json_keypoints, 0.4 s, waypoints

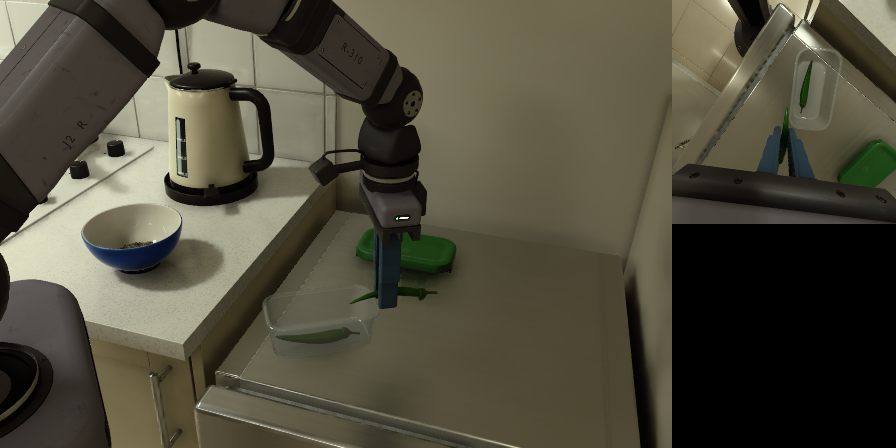R 530 124 106, 2 0 -100, 28 96 0, 13. Camera 159 -476 598, 39 79 -48, 90 -44 0
{"arm": {"points": [527.2, 124.0, 225.6, 525.0, 107.9, 105.6, 534.2, 139.7, 105.7]}}

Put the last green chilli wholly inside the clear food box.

{"arm": {"points": [446.3, 211.7, 212.8, 444.1, 196.6, 92.7, 451.8, 226.9, 92.9]}}
